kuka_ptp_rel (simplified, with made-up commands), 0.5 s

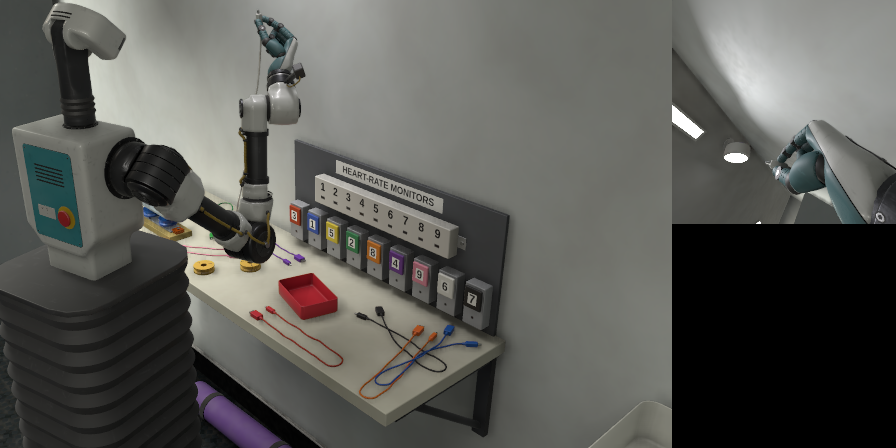R joints 41 5 132 48 -39 104, 447 -126 1570, -5 73 68, 96 -16 24, 0, tips 16 37 124, 16 57 125, 6 45 62, -10 43 56, -22 42 50. Torso joints 445. Base. Camera -957 -1168 1829, 79 47 -41, 52 -86 1

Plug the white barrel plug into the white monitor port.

PTP_REL {A1 -2.70, A2 -5.06, A3 -0.24, A4 19.32, A5 -2.06, A6 -3.38}
GRIP(0.4)
